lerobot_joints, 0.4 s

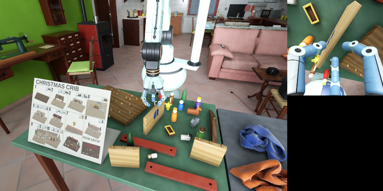R joints -20 26 124 4 25 107, 368 152 138, -1 6 -100, 0 -100 -6, 39, tips 0 -30 146, 23 13 146, -23 13 146. Torso joints 311. Base. Camera 899 433 559, -71 -45 -54, -54 84 0
{"j1.pos": -20.0, "j2.pos": 25.6, "j3.pos": 124.1, "j4.pos": 3.6, "j5.pos": 24.8, "j6.pos": 106.5, "grip.pos": 27, "thumb_x.pos": 0.0, "thumb_y.pos": -29.6, "thumb_z.pos": 146.5, "index_x.pos": 22.6, "index_y.pos": 13.0, "index_z.pos": 146.2, "middle_x.pos": -22.6, "middle_y.pos": 13.0, "middle_z.pos": 146.2, "t1.pos": 311.5, "forward.pos": 0.0, "left.pos": 0.0, "turn_left.pos": 0.0}

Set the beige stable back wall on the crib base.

{"j1.pos": -19.7, "j2.pos": 26.1, "j3.pos": 124.3, "j4.pos": 5.1, "j5.pos": 23.9, "j6.pos": 104.7, "grip.pos": 29, "thumb_x.pos": 0.0, "thumb_y.pos": -29.3, "thumb_z.pos": 146.8, "index_x.pos": 25.0, "index_y.pos": 14.2, "index_z.pos": 146.9, "middle_x.pos": -25.0, "middle_y.pos": 14.1, "middle_z.pos": 146.9, "t1.pos": 311.5, "forward.pos": -0.2, "left.pos": 0.1, "turn_left.pos": 0.0}
